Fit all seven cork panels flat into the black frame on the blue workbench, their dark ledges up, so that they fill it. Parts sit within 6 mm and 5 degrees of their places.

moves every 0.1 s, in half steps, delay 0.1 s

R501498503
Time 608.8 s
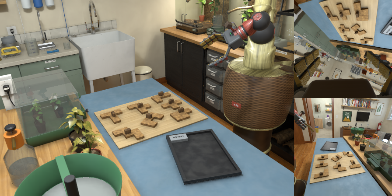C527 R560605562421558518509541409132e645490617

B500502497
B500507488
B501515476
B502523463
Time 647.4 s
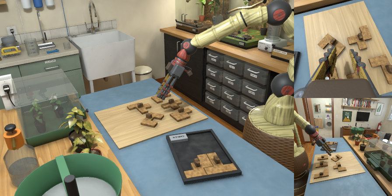C527 R510657579447582480468502595040e638559559

R568520588502472501500
R558526571502478501500
R545530555504482502500
R530530534
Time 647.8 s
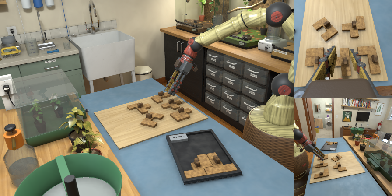C527 R520662592449582474455500589040e639562563

R517528516502494501500
R509516506
hold
R502498501
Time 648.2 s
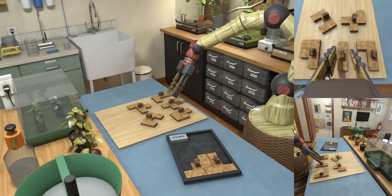C527 R522666594449582473452499588040e639563564

hold
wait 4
R501498498
hold
hold
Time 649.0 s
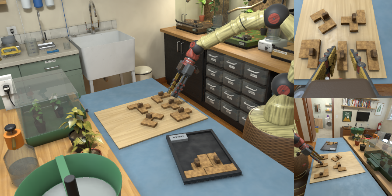C527 R522666594449582473452499588040e638563564

R503496499
hold
R503500497500502500488
R499510491498502499500
R498520488499502497500
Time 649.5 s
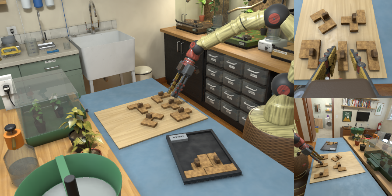C527 R522668593449582473453500588039e638563564

R499530493
R501532498500502500500
R502528501
R503518499
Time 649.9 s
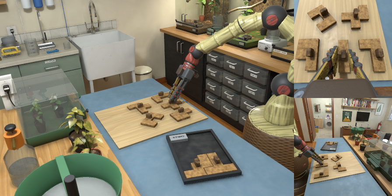C527 R522673592449582473454501589028e636565565

hold
hold
hold
R502496501500500500479
hold
